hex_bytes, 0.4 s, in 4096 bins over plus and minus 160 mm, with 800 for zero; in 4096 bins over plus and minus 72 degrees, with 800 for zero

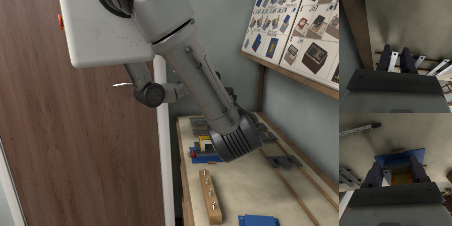R 169 440 855, 1 100 0, 2 0 -100, 63. L 173 446 1187, 0 100 0, 3 0 -100, 26. Base. Camera 489, -2 34 94, 100 5 0

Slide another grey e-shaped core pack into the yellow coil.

8038108077FF80180E2B4800800800800800800B98800800800
